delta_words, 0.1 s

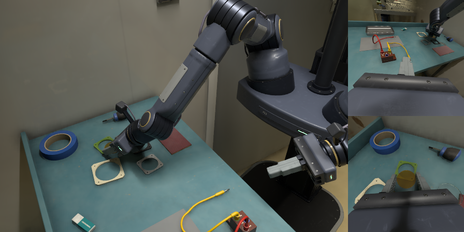R -211 614 652, -68 64 36, 47 0 88, 54. L 218 529 456, -93 36 -7, -10 -7 99, 0. Camera 633, -2 61 79, 100 3 0

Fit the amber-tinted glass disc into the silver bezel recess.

R right 1 close 3 L right 0
